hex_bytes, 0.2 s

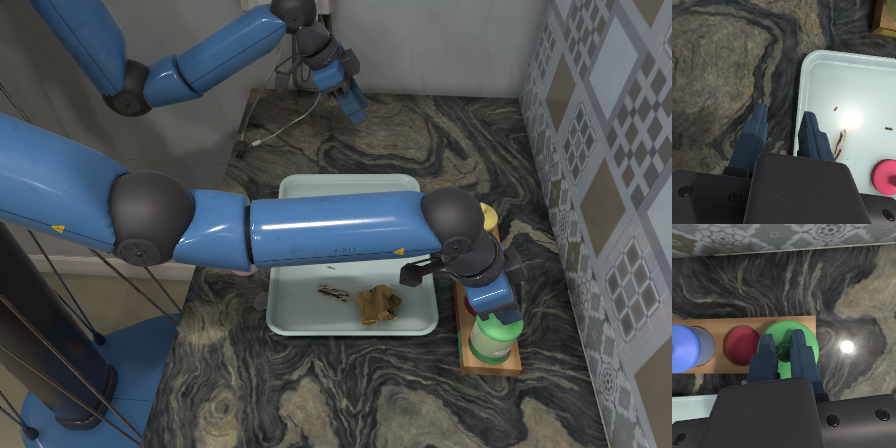R 233 621 388, 50 86 4, 7 1 -100, 16. L 39 602 816, 50 87 -4, -8 0 -100, 32. Base. Camera 752, -1 75 66, 100 1 0

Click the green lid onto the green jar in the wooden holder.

800800800800800800FF1800800800800800800A9E800800800
